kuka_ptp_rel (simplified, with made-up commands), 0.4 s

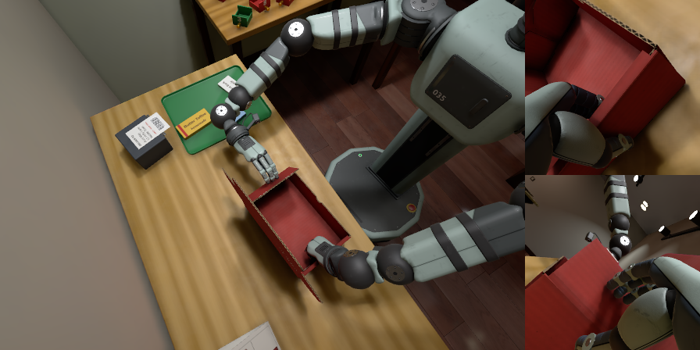R joints 80 41 74 54 -18 -76 -93, 567 -159 96, -2 71 -70, -2 70 71, 57, tips 13 4 105, 17 74 106, 4 74 105, -10 75 102. L joints 116 3 15 70 -10 -41 -79, 574 96 25, 4 25 -97, -3 97 25, 4, tips 13 -31 103, 19 -47 103, 4 -48 102, -10 -47 101. Torso joints 679. Base. Camera 731 77 759, -20 -33 -92, -82 57 -3

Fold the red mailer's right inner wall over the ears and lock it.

R: PTP_REL {A1 12.23, A2 -0.51, A3 -16.24, A4 11.41, A5 3.48, A6 13.01, A7 -2.64}
R: GRIP(5.7)
R: SET_thumb({thumb_x 3.2, thumb_y 37.2, thumb_z -9.1})
R: SET_index({index_x -0.8, index_y -21.8, index_z -3.5})
R: SET_middle({middle_x -0.2, middle_y -12.8, middle_z -2.4})
R: SET_ring({ring_x 0.0, ring_y -4.2, ring_z 0.0})
L: PTP_REL {A1 -0.03, A2 0.08, A3 -0.05, A4 0.03, A5 -0.04, A6 0.01, A7 -0.06}
L: GRIP(0.0)
